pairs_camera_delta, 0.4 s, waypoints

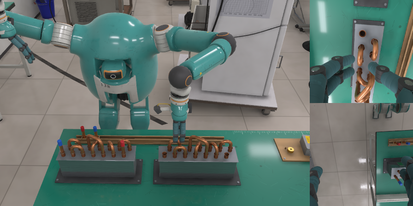R -539 -169 1125, 2 79 61, 100 1 -3, 126, tips 0 -75 146, 12 74 147, -12 74 147. L 81 114 1053, 2 82 57, 0 -57 82, 21, tips 0 20 145, 12 -19 147, -12 -19 147. Base. Camera 1748, -1 -79 -61

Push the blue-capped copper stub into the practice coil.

R: position x=+0 y=+0 z=+0 | L: position x=-75 y=-42 z=+22 rotation rx=+0.9 ry=+0.5 rz=+0.3 grip=+1 thumb thumb_x=+0 thumb_y=+1 thumb_z=+0 index index_x=+0 index_y=+0 index_z=+0 middle middle_x=+0 middle_y=+0 middle_z=+0 | base forward=+0 left=+0 turn_left=+0.0
